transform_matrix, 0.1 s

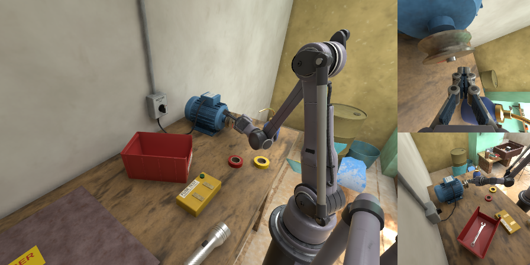R 367 -365 81, 38 -82 -44, -29 -55 78, 0. Camera 54 409 528, 51 -68 -53, -80 -60 0
matrix: 0.877 -0.295 0.379 0.367 0.167 -0.553 -0.816 -0.365 0.450 0.779 -0.436 0.081; gripper: 0.000

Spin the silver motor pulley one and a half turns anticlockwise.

matrix: 0.877 -0.296 0.378 0.375 0.165 -0.554 -0.816 -0.364 0.451 0.778 -0.437 0.082
